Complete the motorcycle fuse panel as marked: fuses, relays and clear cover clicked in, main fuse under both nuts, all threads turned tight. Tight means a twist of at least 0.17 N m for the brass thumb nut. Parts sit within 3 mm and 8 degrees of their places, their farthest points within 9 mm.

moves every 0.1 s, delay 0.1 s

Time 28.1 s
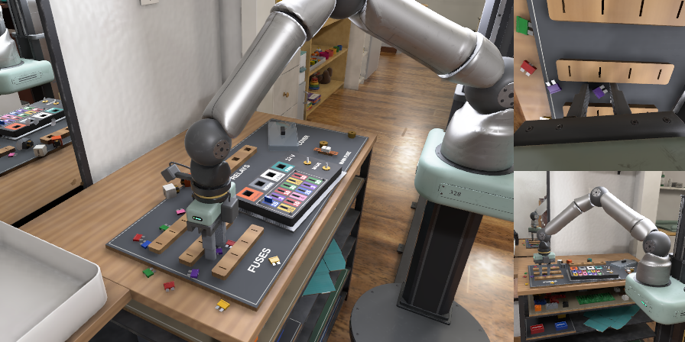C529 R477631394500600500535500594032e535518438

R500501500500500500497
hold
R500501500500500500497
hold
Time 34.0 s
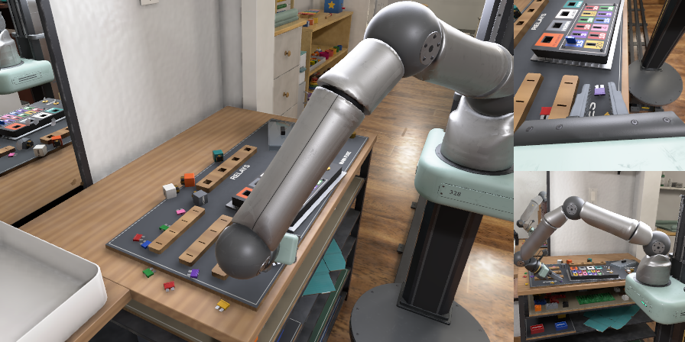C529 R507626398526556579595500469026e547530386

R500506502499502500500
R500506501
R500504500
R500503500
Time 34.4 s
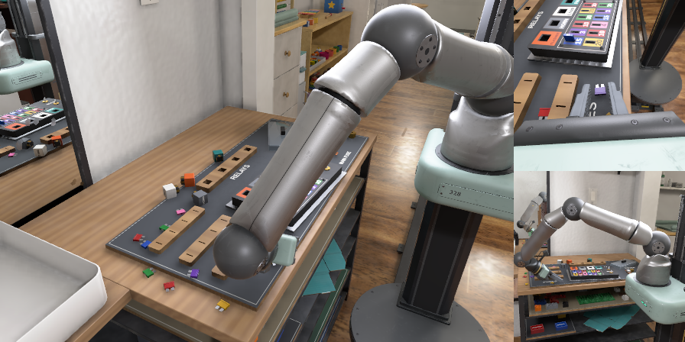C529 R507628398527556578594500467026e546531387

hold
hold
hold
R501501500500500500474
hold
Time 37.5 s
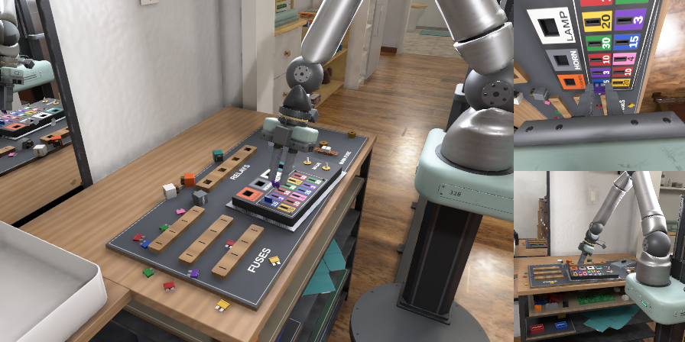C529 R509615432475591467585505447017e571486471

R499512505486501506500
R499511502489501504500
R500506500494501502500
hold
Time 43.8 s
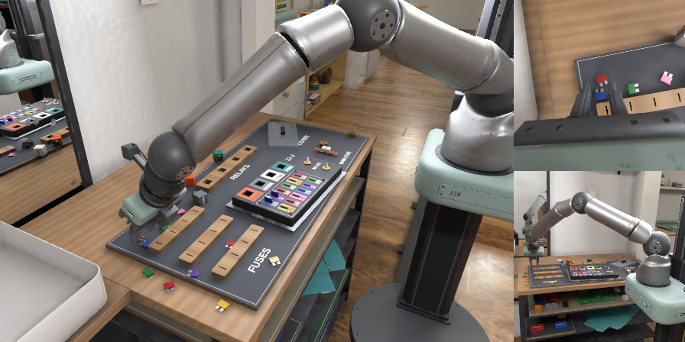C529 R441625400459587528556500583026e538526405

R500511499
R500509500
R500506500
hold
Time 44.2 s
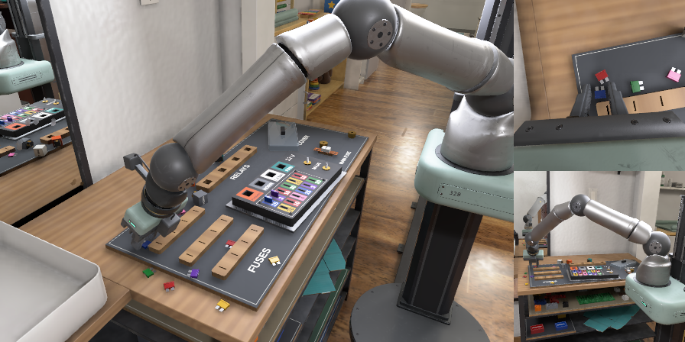C529 R441629399459587528556500583026e537528404

hold
R500501501500500500474
hold
hold
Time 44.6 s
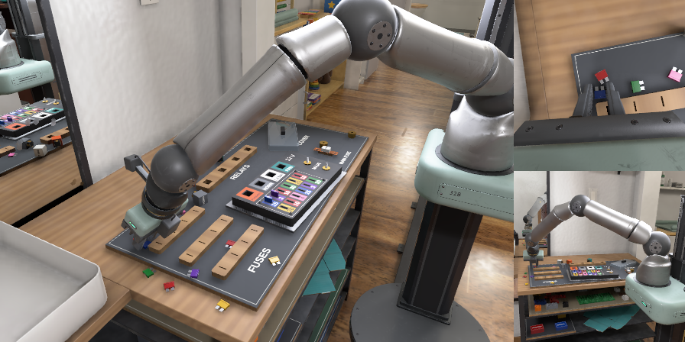C529 R441629400459587528556500583017e537528404

hold
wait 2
R500494500
R499488501500501500500
R497487507500502500500
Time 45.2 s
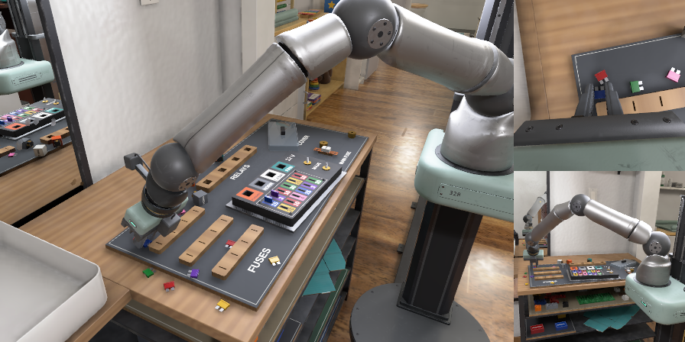C529 R441627400459587528556500583017e538527405

R495492516500503500500
R491496527500503500500
R488499534500502500500
R490504530500502500500
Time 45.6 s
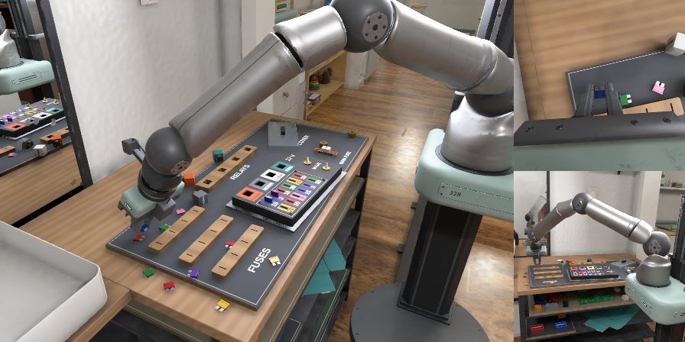C529 R437625411460587530560500580017e536526411

R494506520500502500500
R497509509500502500500
R499510503
R500508500
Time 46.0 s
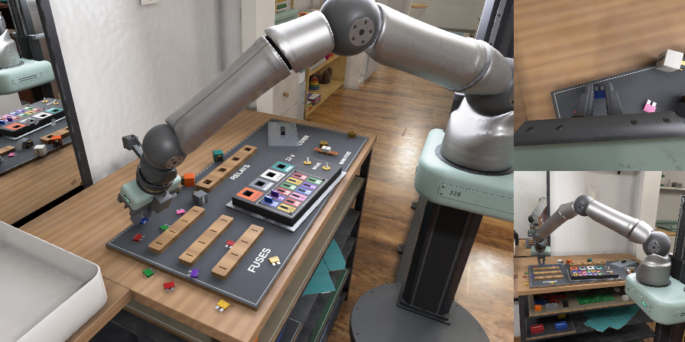C529 R435628416461587531562500579017e534529413

R500505500
hold
hold
R500501500500500500510
R500501500500500500509
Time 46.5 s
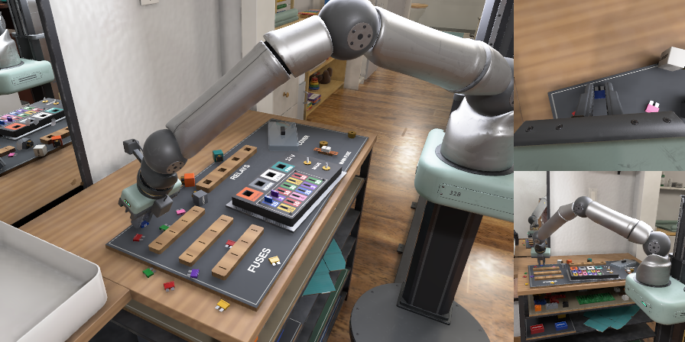C529 R435629416461587531562500579017e533530413

hold
hold
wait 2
R500499500503500504500
R500497500506500508500
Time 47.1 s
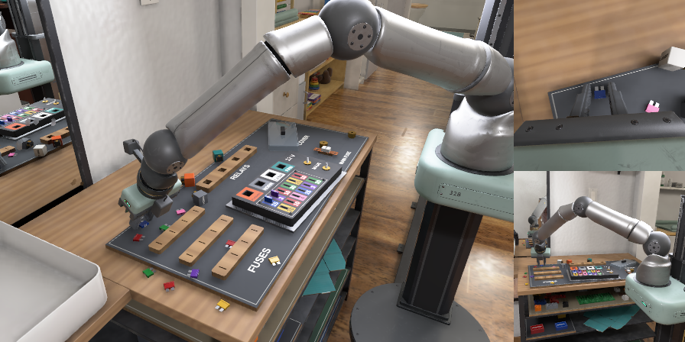C529 R435629416460586531562500579026e534530411

R501496498508500511500
R502496499510500513500
R504497498511500514500
R504498497511500514500
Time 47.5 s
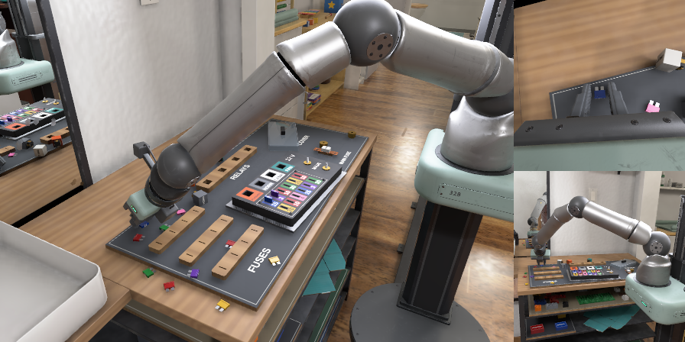C529 R436628416446573542562500579026e541532394

R503500497510500512500
R502500498508500510500
R501500500505500506500
hold
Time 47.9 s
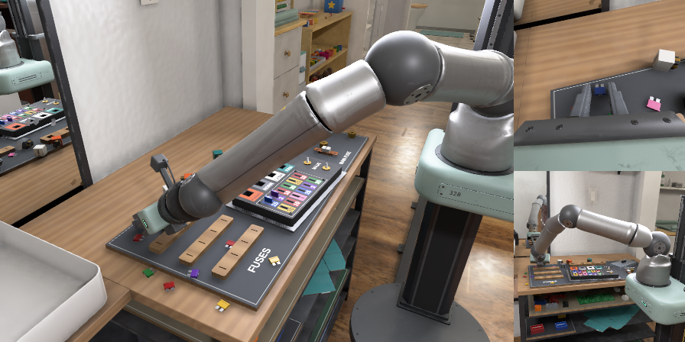C529 R437628415435557550561500579026e548541379

R500500500
hold
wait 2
R500502500
R500504500
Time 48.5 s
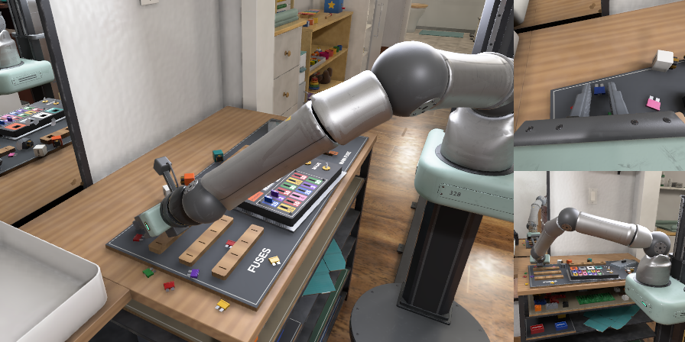C529 R437628415435556551561500579026e548541379

hold
hold
R500501500500500500474
hold
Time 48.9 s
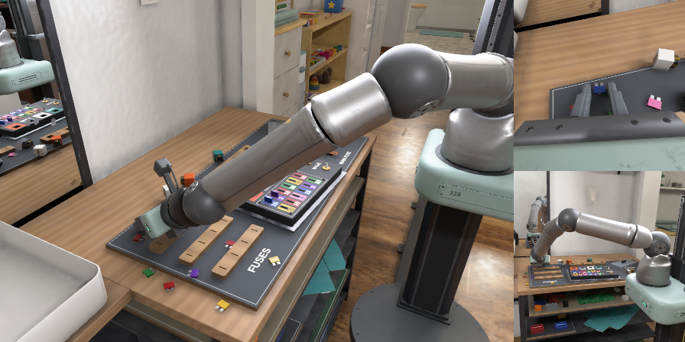C529 R437628415435556551561500579026e548542379

hold
hold
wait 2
R500494500495502501500
R501486500490503501500
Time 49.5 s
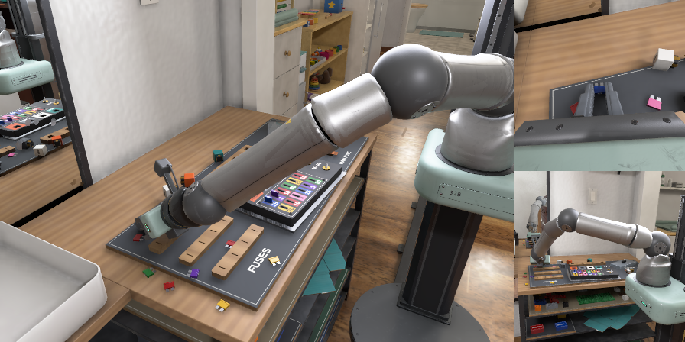C529 R437628415435556551562501579017e548541379

R504478502487504501500
R509473503484505501500
R516471504483506501500
R521473507483506500500
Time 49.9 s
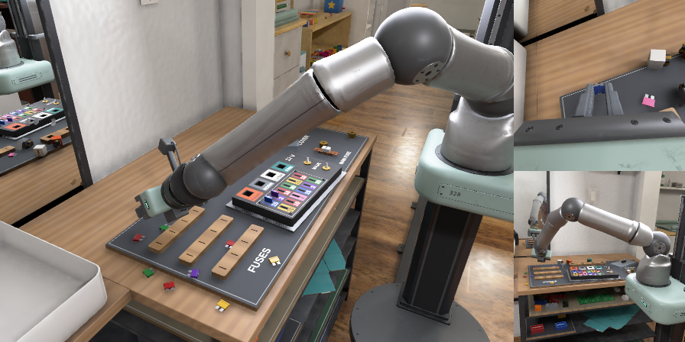C529 R440618415436565542567519572017e551523386

R527479508483506500500
R531486509483507500500
R532493509484507499500
R531497510484507499500
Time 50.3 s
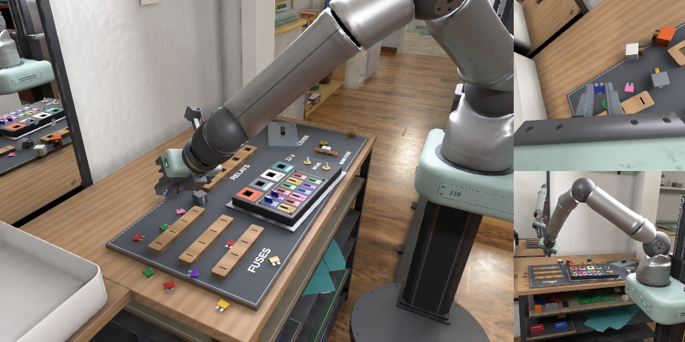C529 R453610419439574530573537558017e557506394

R531498509483508498500
R532499509484508498500
R532500510484508498500
R532501509484508497500
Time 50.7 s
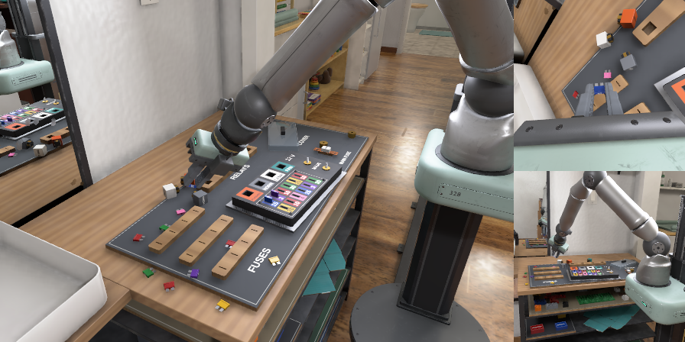C529 R467609423444581517580547538017e562494406

R532501510484508496500
R532501509484508496500
R532500509484508496500
R532500509484508496500
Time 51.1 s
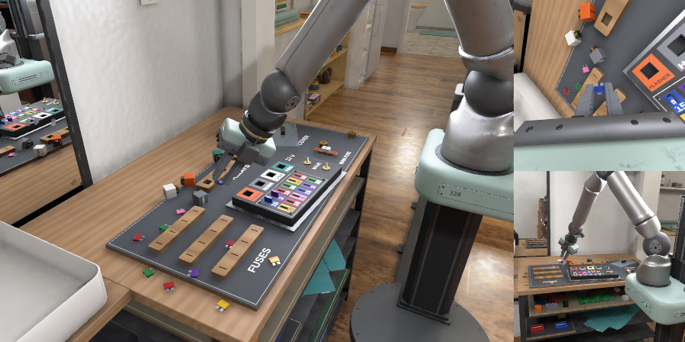C529 R481609427449586504585550515017e565485426

R532500509485508496500
R530501509486508495500
R529501509486508495500
R529501508486508495500
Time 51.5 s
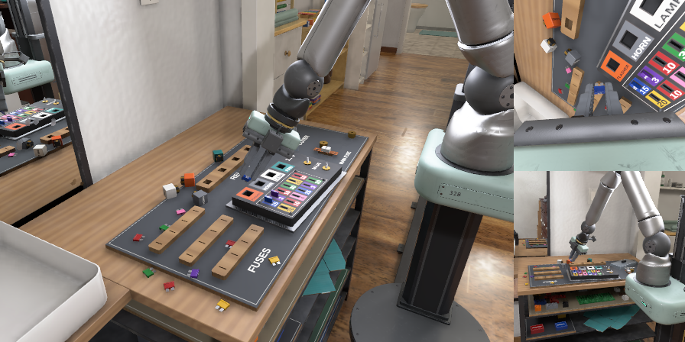C529 R495609431454588490589546493017e571481447

R528500508487507494500
R527501508487507494500
R528501509487508494500
R530501509486508493500
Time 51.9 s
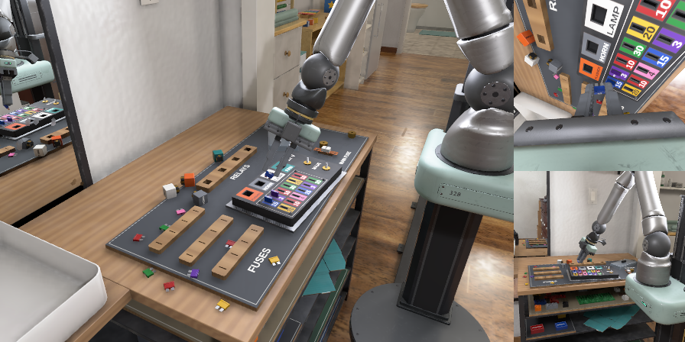C529 R508609434459588478590535474017e578481468

R530503509486508492500
R527505509486509492500
R522510506486509492500
R515516504486509492500
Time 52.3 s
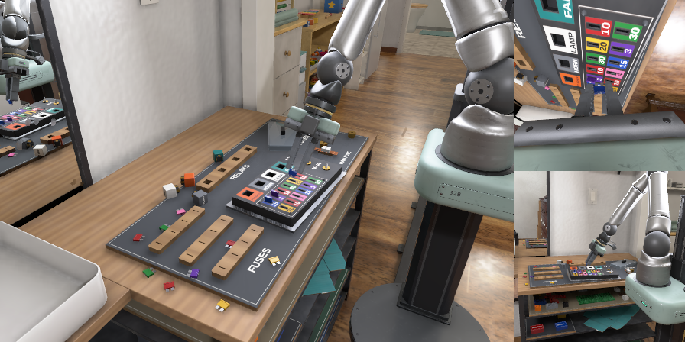C529 R522612438466586462588515454017e587489491

R509519503487507492500
R504516502491505493500
R501511501495504495500
R500506500498502498500
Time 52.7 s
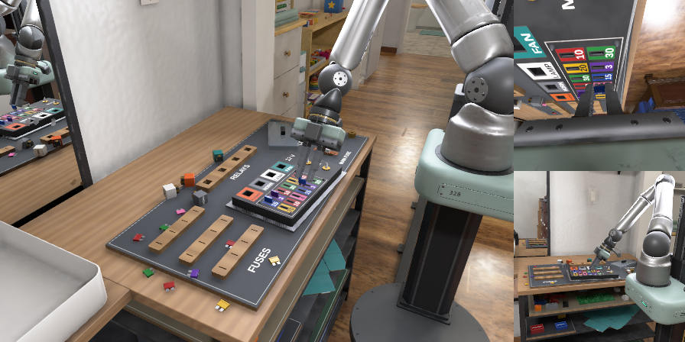C529 R524618439471583453584499446017e586500504

hold
R500500500
hold
hold
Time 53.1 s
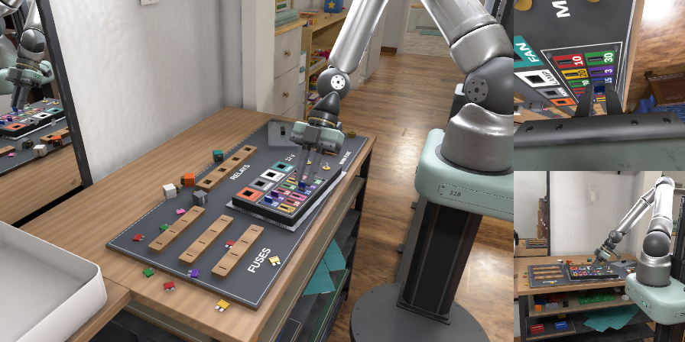C529 R524619439471583452584498445017e586501504

R500501500
R500503500
R500504500
R500505500
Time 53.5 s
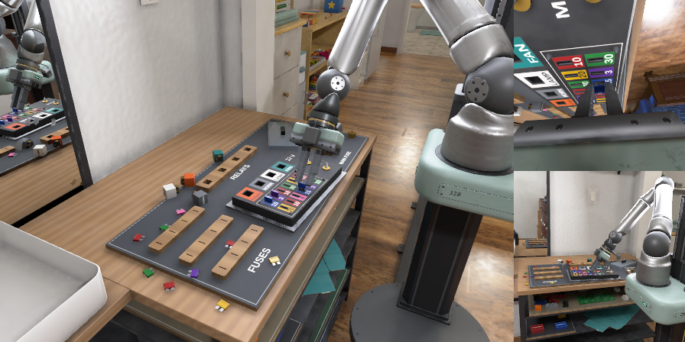C529 R524620439471583452584498445017e585501504

R500507500
R500509500
R500512500
R500513500
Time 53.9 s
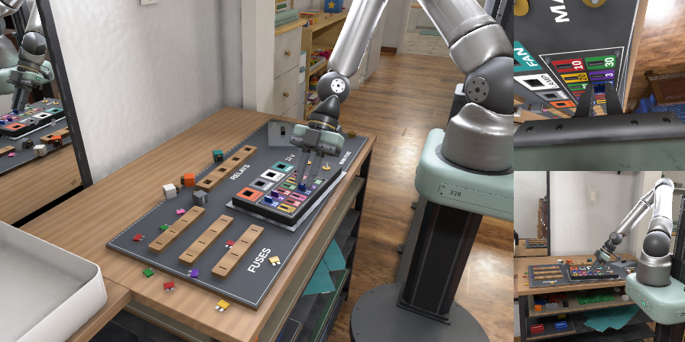C529 R524621439469582451584499445017e584503506

hold
R500508500
R500503500
R500499500
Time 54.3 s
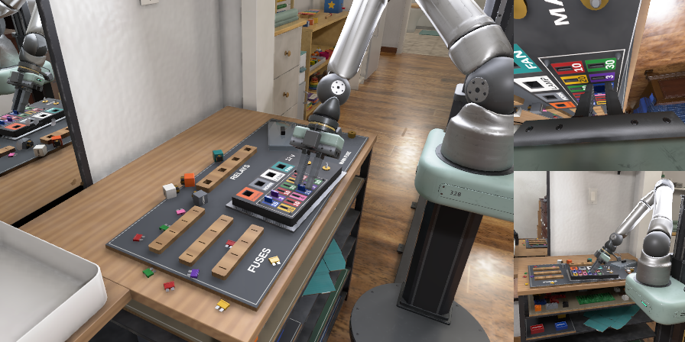C529 R524622439470582451584499445017e584503506

hold
hold
R500499500499500500510
R500499500499500500509
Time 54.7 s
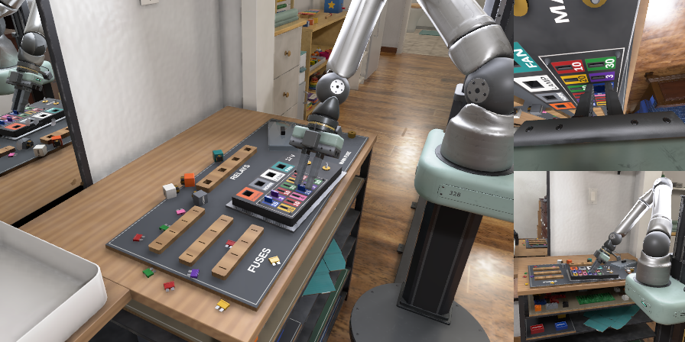C529 R524621439470583452584499445027e584502504

hold
hold
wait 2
R500492500500504497500
R500485499501508493500
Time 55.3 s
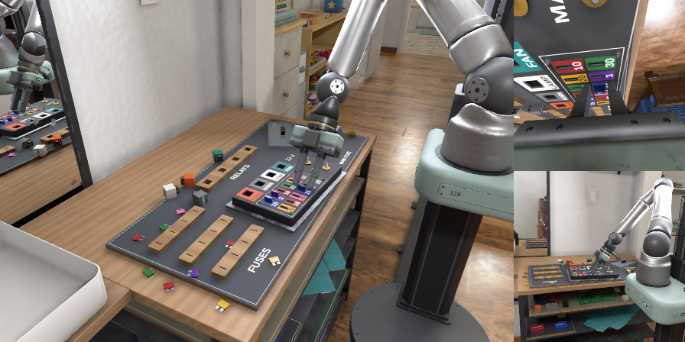C529 R524621439471583452583498445026e585501504

R497481497501511491500
R493482494501514490500
R490488489502515489500
R485494484502515489500
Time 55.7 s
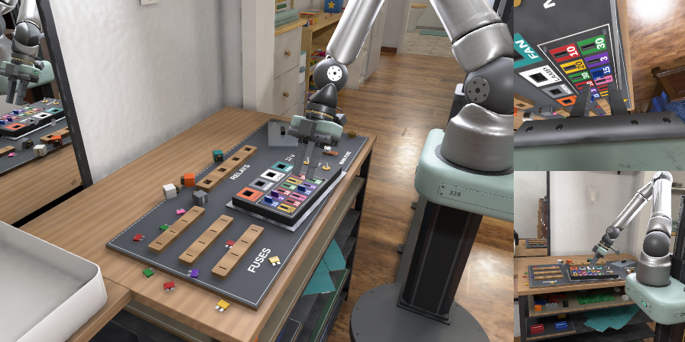C529 R522613437474587459570488430026e583490490

R480498481502515490500
R479500479502515491500
R477500477502516491500
R477499478503516491500
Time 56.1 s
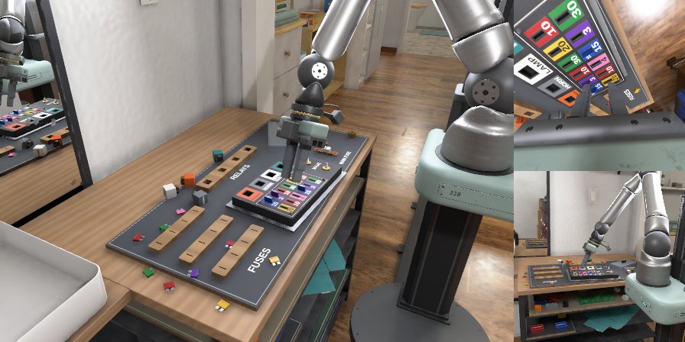C529 R513612428480592467549480415026e572486472

R478499478503516492500
R478500477503516492500
R478501477504516492500
R478500477504516493500
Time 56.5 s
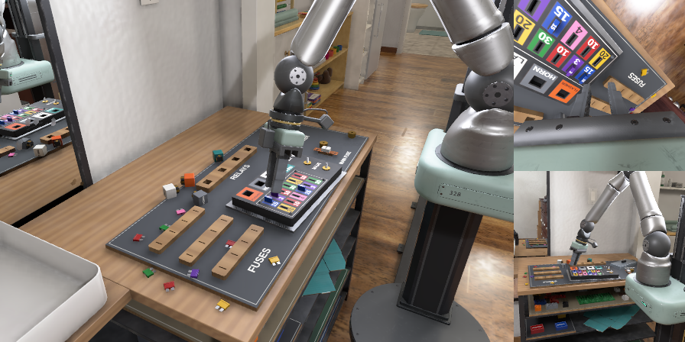C529 R503612418485596476524479405026e564486454

R478500477504516493500
R477501477504517493500
R478502477504517494500
R479504478504517495500
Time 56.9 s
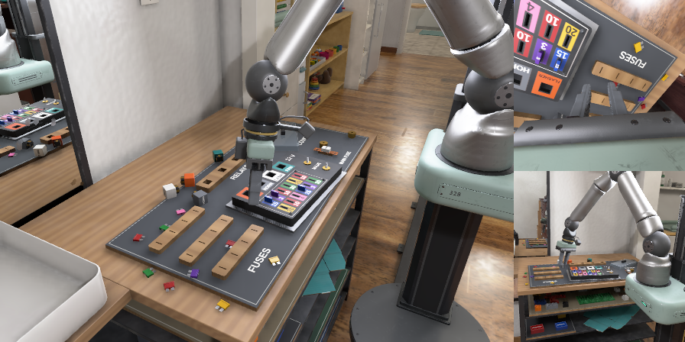C529 R493612408491598485497484401026e557491438

R480510480505517495500
R483516483505517495500
R488521488505517495500
R492522492505516496500
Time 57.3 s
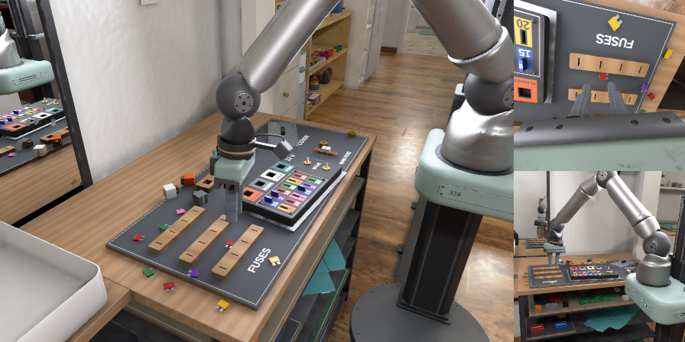C529 R485618400496600494470493405026e549499425

R496518496504513498500
R499513499503509499500
R500506500502504499500
R500502500
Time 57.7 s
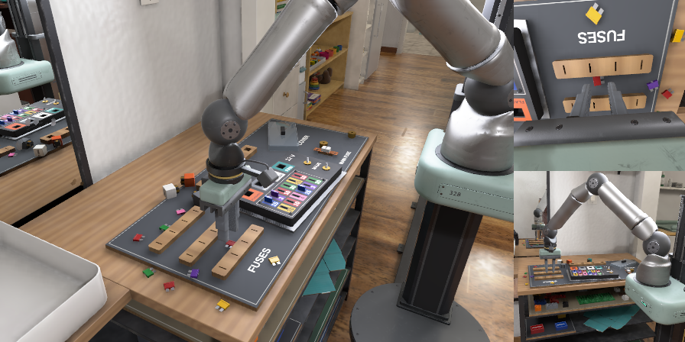C529 R483625398500600500454500411026e546504419

hold
hold
R499504500499496500500
R499509501499493500500
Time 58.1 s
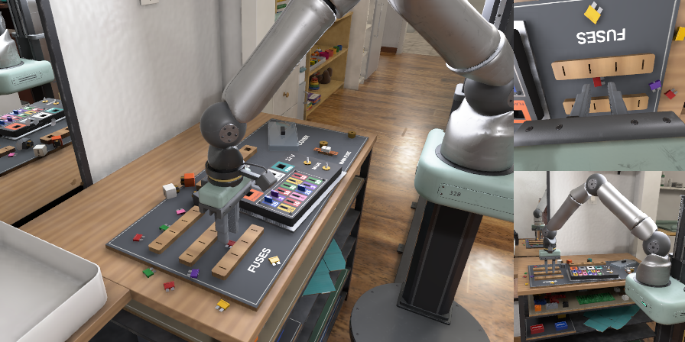C529 R483626398500600500456500410026e546505420

R499511501
R500510500
R500508500
R500506500
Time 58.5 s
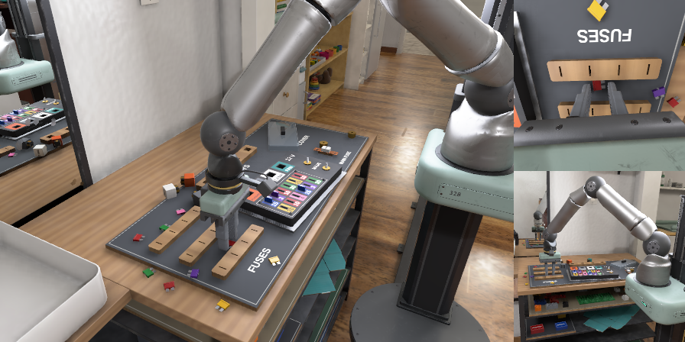C529 R483630399500600499459499409026e544507420

hold
hold
R500501500500500500474
hold
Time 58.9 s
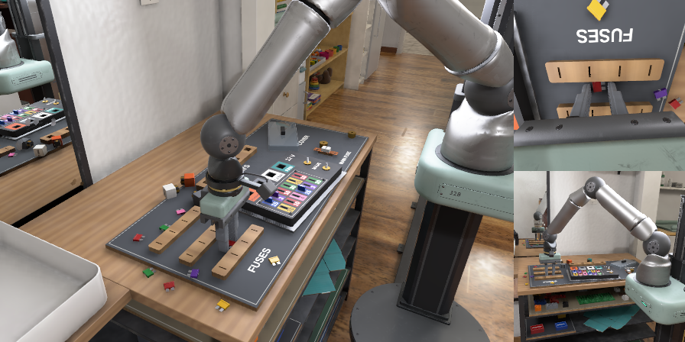C529 R483631399500600499459499409018e543508420

hold
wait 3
R500494500500498500500
R501488499500496500500
R504487494500494500500
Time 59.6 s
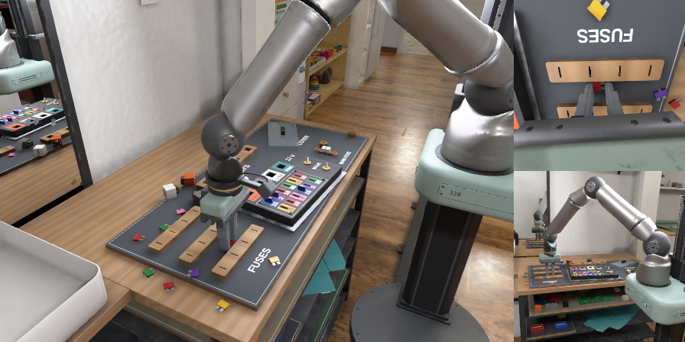C529 R483629399500600499461499408017e545506420

R507490488500493500500
R512494479500493500500
R517498472500493500500
R519500468500493500500
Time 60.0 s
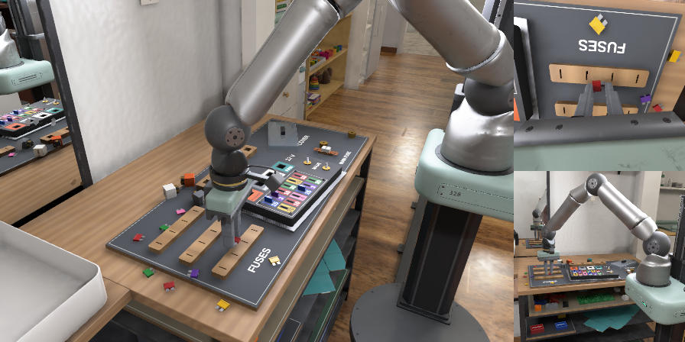C529 R488625390500600499472499404017e548503417

R519501470500493500500
R515504477500493500500
R510508484500494500500
R504510492500495500500
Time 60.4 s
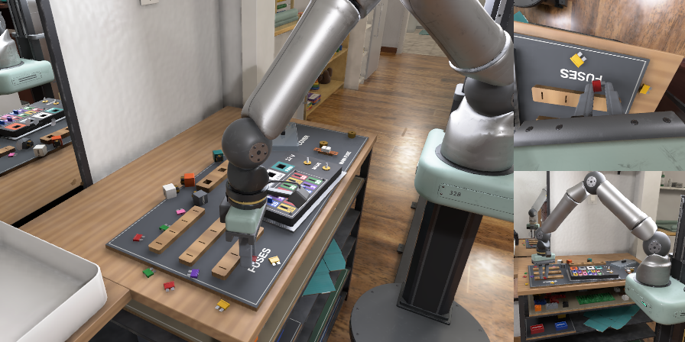C529 R494626380500600500481499402017e550504411

R501510498500496500500e493506502
R500508500e494505504
R500505501e497503501
R500503500e499502499
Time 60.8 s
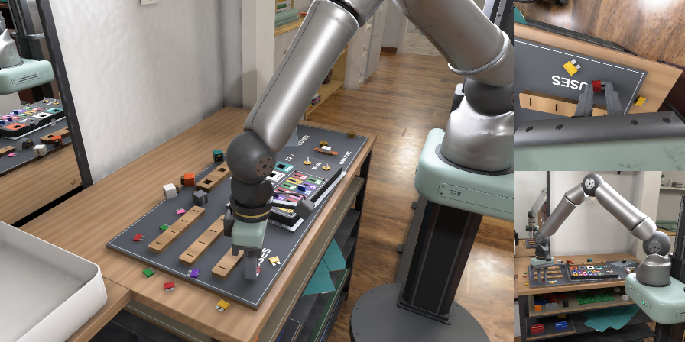C529 R495630379500600500486500401017e548506411

Re499501500
hold
hold
R500501500500500500510
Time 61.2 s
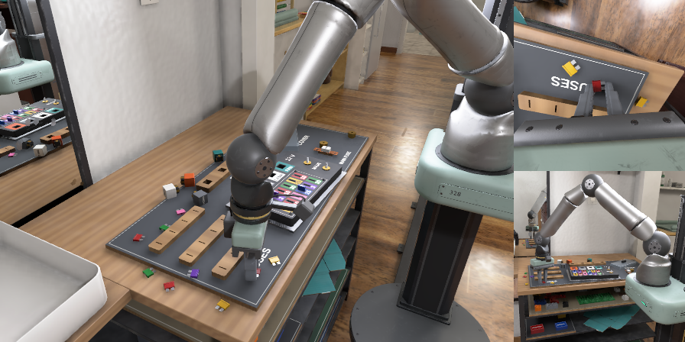C529 R495631379500600500486500401017e548506412

R500501500500500500509
hold
hold
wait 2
R500495500
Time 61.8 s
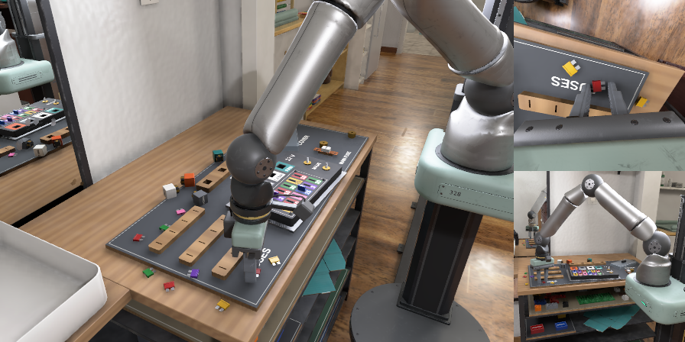C529 R495631379500600500486500401026e548506411

R500490500499504500500
R500492500499523500500
R500497500500543500500
R500500499500552499500
